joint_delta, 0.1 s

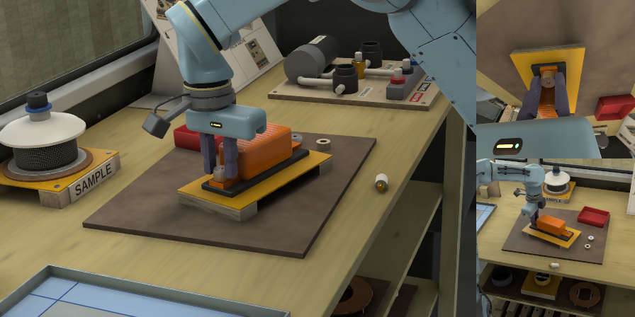R joints -27 33 -48 96 6 74 48, 564 -47 927, 0 0 -100, 99 -13 0, 23. Torso joints 394. Camera 96 807 1331, 42 -83 -38, -90 -43 -6

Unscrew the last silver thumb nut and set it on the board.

R529481559502469483353494
